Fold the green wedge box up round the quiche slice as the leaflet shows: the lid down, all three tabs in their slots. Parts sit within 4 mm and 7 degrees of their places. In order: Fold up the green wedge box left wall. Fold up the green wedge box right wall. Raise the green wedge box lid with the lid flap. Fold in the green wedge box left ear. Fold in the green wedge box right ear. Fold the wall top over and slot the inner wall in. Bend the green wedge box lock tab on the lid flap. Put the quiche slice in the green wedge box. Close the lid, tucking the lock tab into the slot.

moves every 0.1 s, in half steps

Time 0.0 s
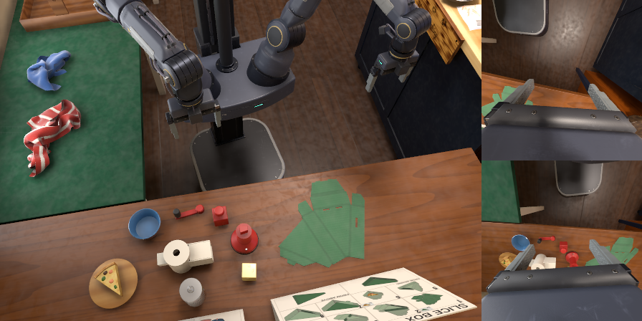C559 R463701395500600500595500531110e414634456 L611719449500600500595500531110e567635508

R498498501 L498498501
B504500504
B515501515
L500500500 B530503530
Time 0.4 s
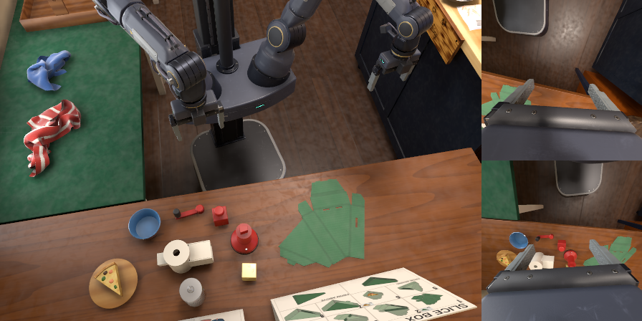C559 R467701391500600500594500534110e416634452 L613719449500600500594500534110e567635507

B544505543
B554507553
R503502498 B559508558
B558508558
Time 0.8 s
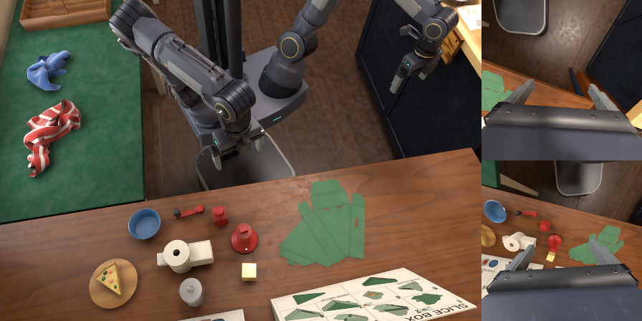C559 R496701369500600500588500548110e434634424 L631719449500600500588500548110e576635501

B556507557
B548506548
B538504538
B523502523
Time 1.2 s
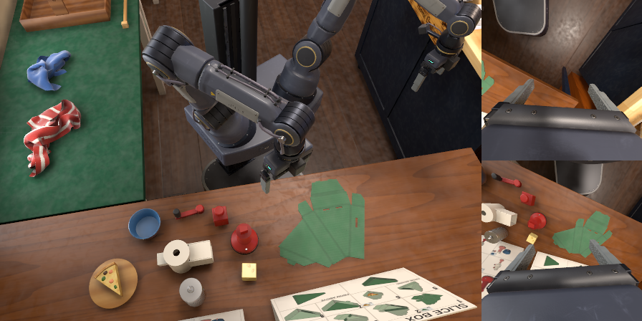C559 R523701355500600500581500559110e456634400 L646720452499600500580500559110e585635496

hold
hold
hold
hold
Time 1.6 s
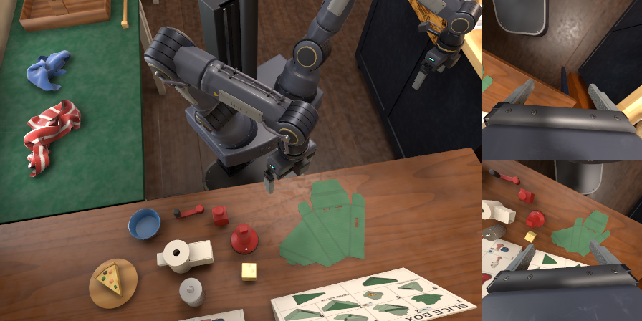C559 R524701356500600500580500560110e458634398 L646719454500600500580500560110e585635496

hold
hold
hold
R508524502500506500500 L485508477500506500460
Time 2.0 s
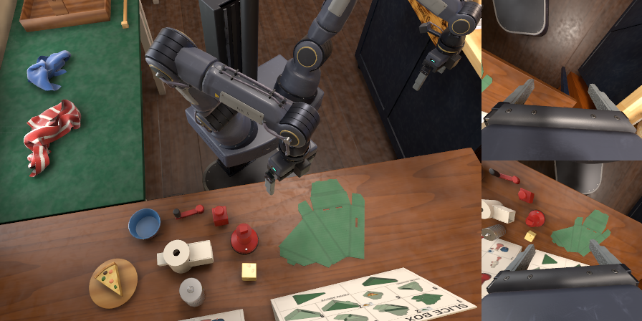C559 R524701355500600500580500560110e458634397 L646719453500600500580500560110e586635496

R519552500498512501500 L474520450500512500460
R529574498499516503500 L464530426500518500460
R535584499499520503500 L458534417500520500500
R537592498498522501500 L454538408499520498460
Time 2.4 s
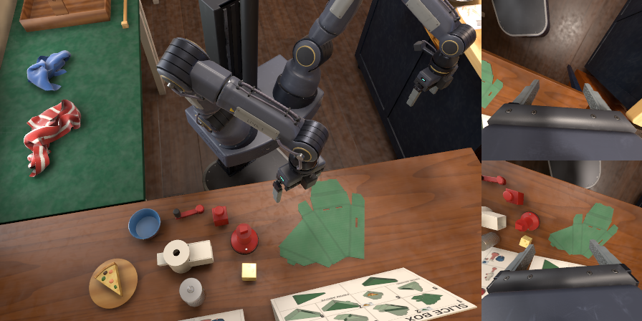C559 R531718355498600500587502549110e465635391 L638726437500600501587500549082e590636491

R535592499498520501500 L454538408499520498460
R536590500498520501500 L453536409500522500460
R536590500498522501500 L453536409500522500460
R535590499498522501500 L455536410498522501460
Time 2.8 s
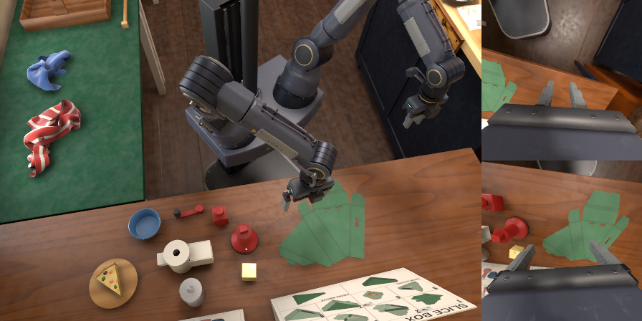C559 R539738354496600499594504534110e477639382 L629734417500600501594499534024e596639480

R535590499498520501500 L454536408497522499469
R536588500498520501500 L455534410499520498500
R536592500498520501500 L453536409500520500500
R531592499498518501500 L455536410500520500500
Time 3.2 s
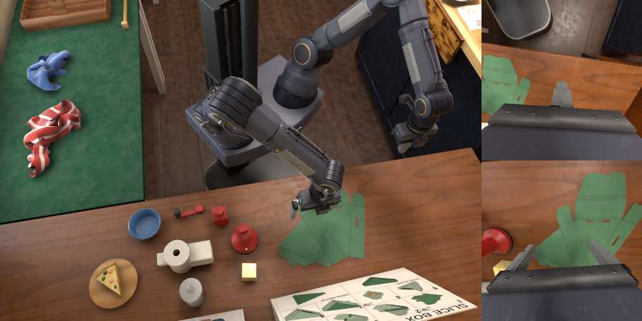C559 R547758354494600500598506520110e492646374 L619742397500600501598500520000e601644465

R525590498498514501500 L455536410497522499500
R514578500 L454536411497522499500
R506564501499504498500 L454536411499522498500
R498544501e520526482 L453536409500522500500
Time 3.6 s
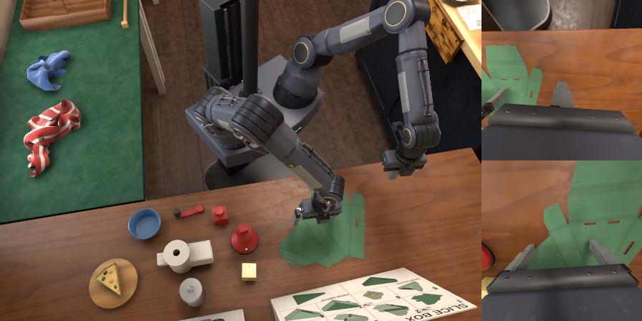C559 R549774353494600499599506514110e504655369 L610751378501600501600499503000e602652448

R497532502 L455536410500520500500
R498524501 L455538410497520499500
R498520501 L457538411497520499500
R498520501 L460548416500520500500
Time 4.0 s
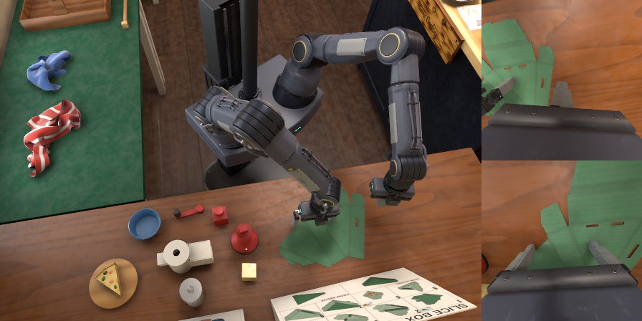C559 R550777353497600499599503514109e505657367 L600759358501600500599499488000e599663430

L465558425500518500500
L478562452497512499500
L492558481
L501544497
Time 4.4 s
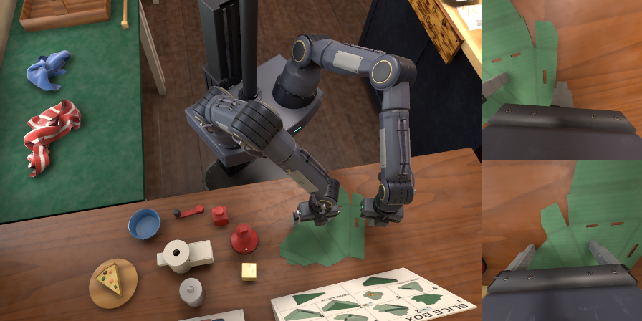C559 R550777353498600500599502514109e504657366 L596772350501600500598499481000e596676419

L501528502
L501516502
hold
L501500502
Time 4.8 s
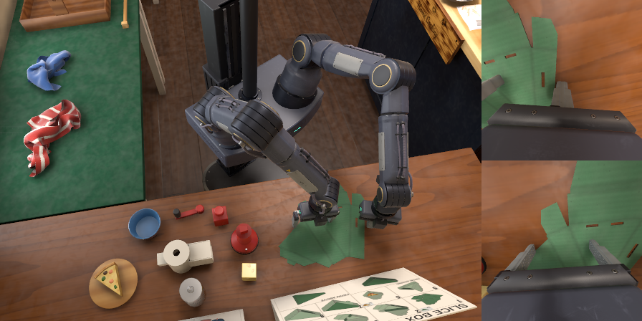C559 R550777353498600500599502514109e504657366 L596775350501600500598499481000e596678418

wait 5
L501498502
hold
L501498502
L501498502
hold
L501500502
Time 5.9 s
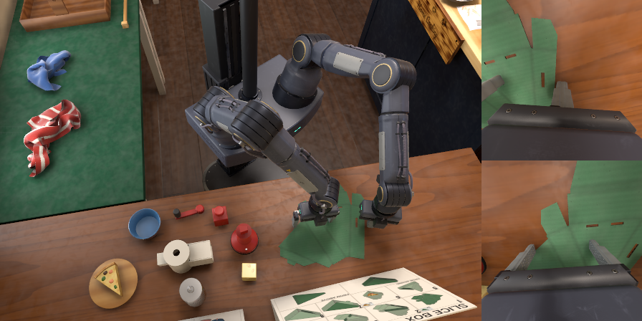C559 R550777353498600500599502515109e504657366 L596775350501600500598499481000e596678418

R496518501 L499508503
L498516504
L498518504
L498514504
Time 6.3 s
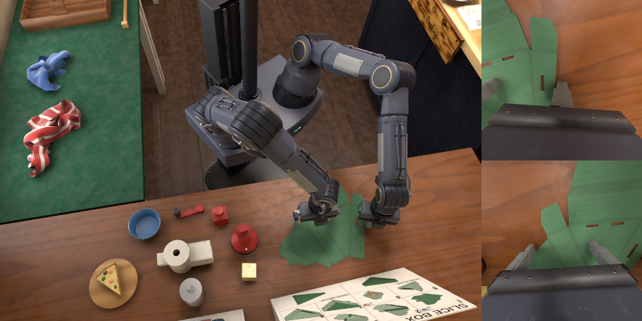C559 R550777353498600500599502515109e504657366 L596778350501600499598499481000e596679418

L495506503
L492502503e503504501
L486502504
L480500506
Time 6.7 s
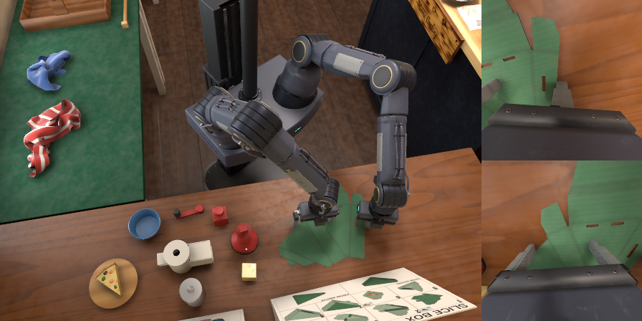C559 R550777353498600500599502515109e503657366 L595778351502600499598498482000e596679418

L482498505
L483492504
L483484504
L482478505
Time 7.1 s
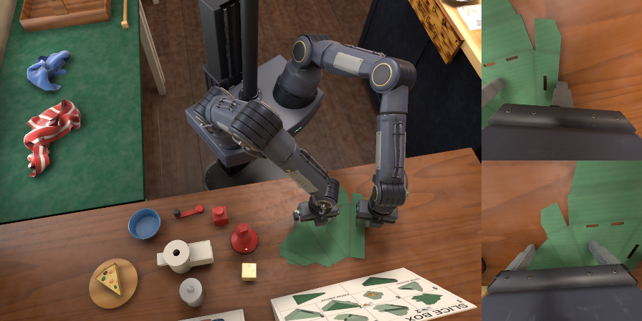C559 R550777353498600500599502515109e503657366 L594776351503600499598497482000e596677418

L479476504
L474474505
L470474505
L468476506
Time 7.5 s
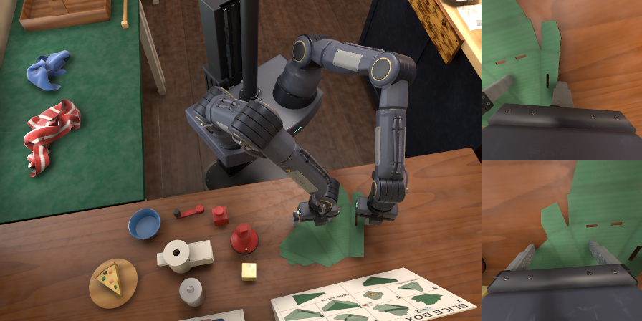C559 R550777353498600500599502515109e503657366 L592771351503600499598497482000e595674420

L467482507
L468488506503500505540
L473492506503500505540
L479496504502502506540
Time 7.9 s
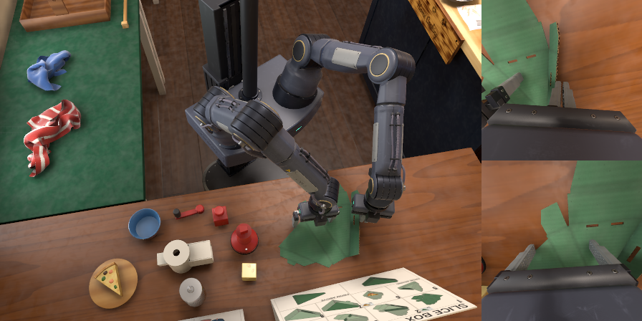C559 R550777353498600499599502515109e503657366 L589767352502600499598498482011e593671420

L483504504501502504540
L492512503502500503540
L498512501501500502540
L500512500501500502540
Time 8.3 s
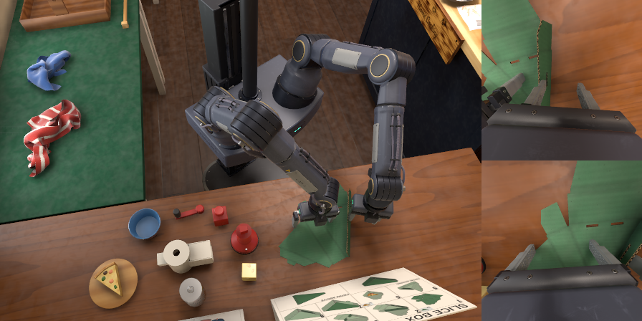C559 R550777353498600500599502515109e503657366 L588769352500600500598500482069e594672420

L498510501500500500532
hold
hold
L494496502501502502460
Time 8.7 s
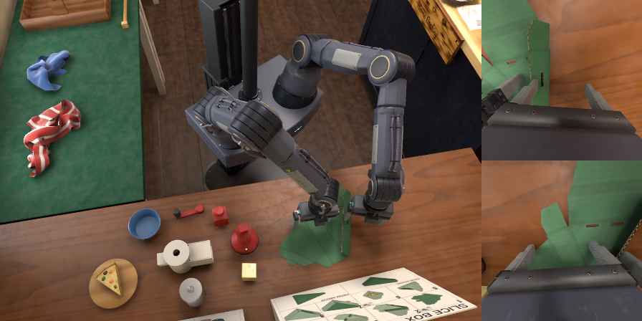C559 R550777353498600500599502515109e503657366 L589770352501600500598499482093e594673420

L500488500501502502460
L507478500499500503460
L509466499
R494516502 L507460500498500501460
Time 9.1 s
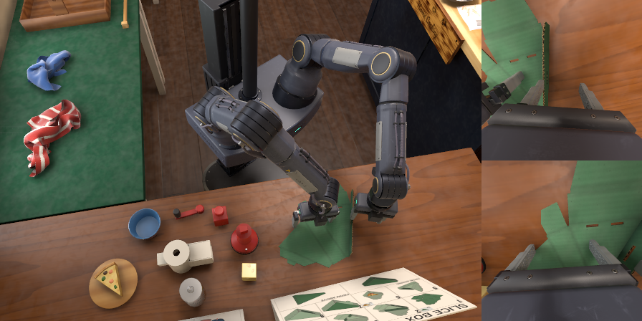C559 R550777353498600500599502515109e503657366 L590765351500600500598500482064e594671421

R494504502 L496472505490496499465
R492492503499500510461 L484492513481490500500
R482486502498496508500 L474500519474486500500
R472484501498490504500 L468500521468482499500
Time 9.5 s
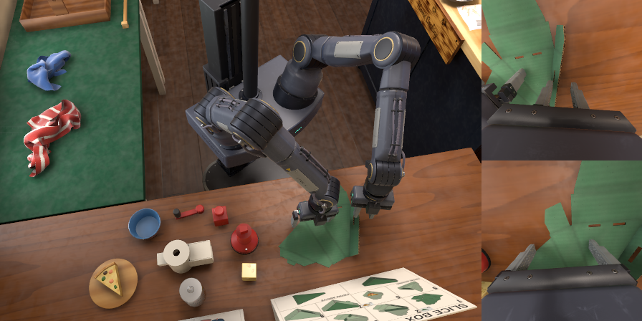C559 R548775353495600499598505517100e503656367 L587763354501599485599498490036e595664427

R462484503498484501500 L465500523464482500500
R457486504500480500500 L465502523465482501500
R454490503502478499500 L466504525465482501500
R456496502501480497500 L466506522467482500500
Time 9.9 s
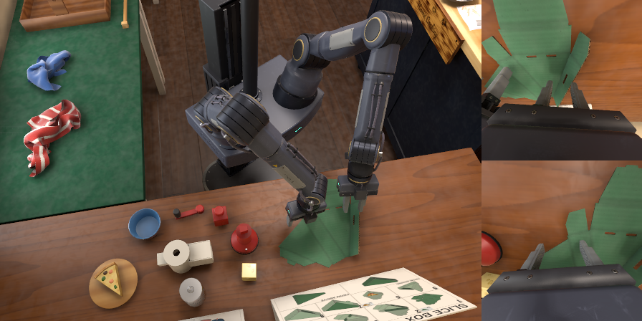C559 R539773354497600499595504531070e496652368 L580764359504592461600497504036e587653434

R461500502501482497500 L468512521469484501500
R463504502502484499500 L472516519473486503500
R468506502502486499500 L478520514478488503500
R471506502499486498500 L489534509484492498500
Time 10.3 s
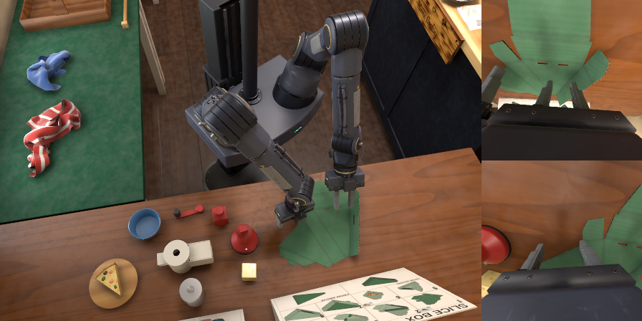C559 R531774354498600499591502542070e489651367 L574768362507583445599500514036e560648429

R476504504499488498500 L496546505491496497500
R486502504500494500500 L501542502
L501532502
L501524502
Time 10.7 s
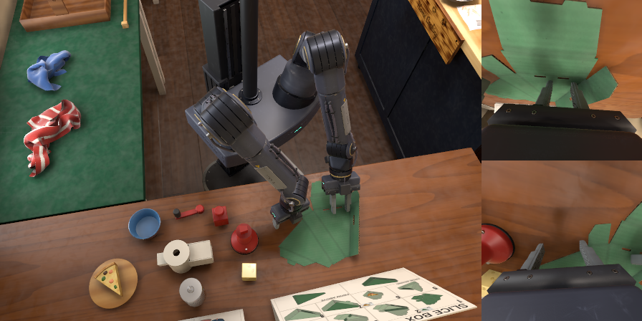C559 R529774354499600499589502546070e487651367 L574776362509582443599500515036e547656421

L499518503
hold
hold
R503510501 L499516503503500501500
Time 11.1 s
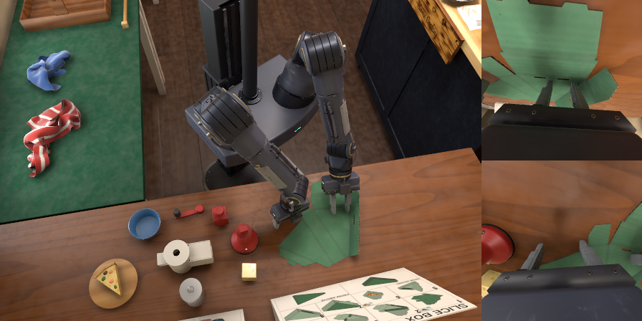C559 R529775354499600499589502546070e488651367 L574776362509581442599500515036e546657420

R505520504 L498518504
R503520505
R502514503
R504506502
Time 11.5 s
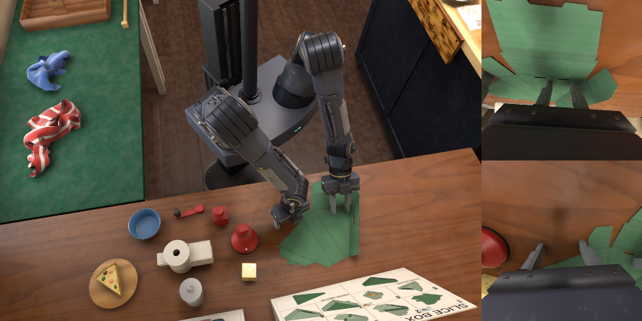C559 R529778355499600499589501546070e490653366 L574776362509581442599500515036e546657420

R508504505
R515504509
R522502512
R519500511
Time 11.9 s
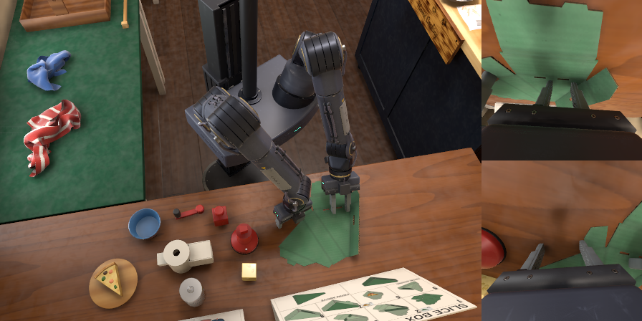C559 R531778356498600499589502546068e492653366 L574776362509581442599500515036e546657420

R512496507
R512488507
R513478508
R515472509
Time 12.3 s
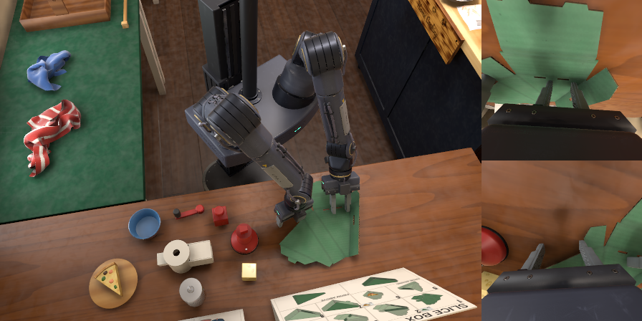C559 R532775356497600499589503546069e492652367 L574776362509581442599500515036e546657420

R519472511
R524472511
R528476513
R530478514
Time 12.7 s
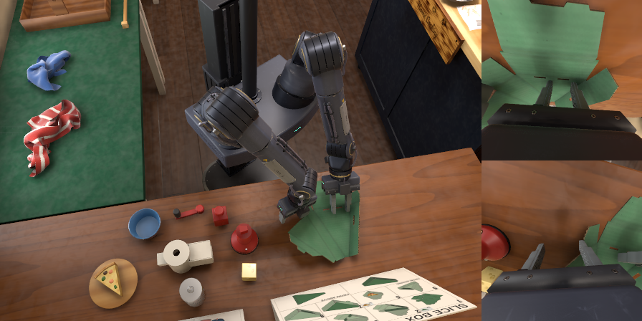C559 R534771357496600499589504546068e491650369 L574776362509581442599500515036e547657420

R530482514501500494527
R524488511
R516496506499500496540
R515502505501498497540
